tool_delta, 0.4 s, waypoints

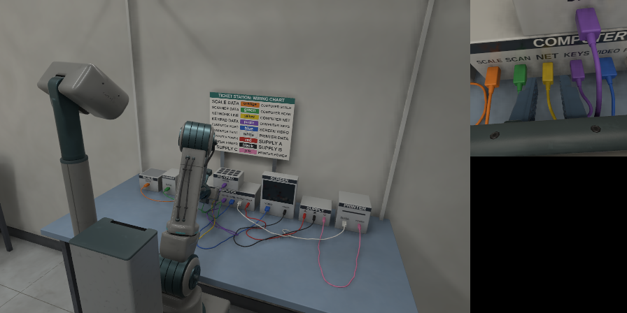R -84 632 1208, 27 58 77, 94 -1 -33, 26. Base. Camera 701, 1 33 94, 100 -3 0

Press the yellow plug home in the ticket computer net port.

R500499507500500500500 B500500500
